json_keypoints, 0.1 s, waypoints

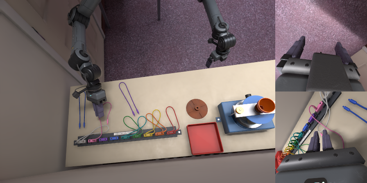R 492 -627 847, 67 -31 -67, -71 -54 -46, 14. L 444 130 629, 0 0 -100, 0 -100 0, 94. Base. Camera 791 -454 1638, -37 5 -93, 43 89 -12
{"right": {"points": [411.2, -590.1, 927.6, 503.8, -617.8, 854.6, 480.1, -636.0, 839.2]}, "left": {"points": [444.6, 130.0, 749.3, 444.5, 72.9, 629.3, 444.5, 186.9, 629.3]}, "base": [0.0, 0.0, 0.000]}

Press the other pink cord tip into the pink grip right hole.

{"right": {"points": [394.5, -566.6, 915.2, 486.3, -586.7, 838.7, 471.0, -616.5, 835.5]}, "left": {"points": [444.5, 129.3, 749.8, 444.5, 72.3, 629.8, 444.5, 186.3, 629.8]}, "base": [0.0, 0.5, 0.001]}
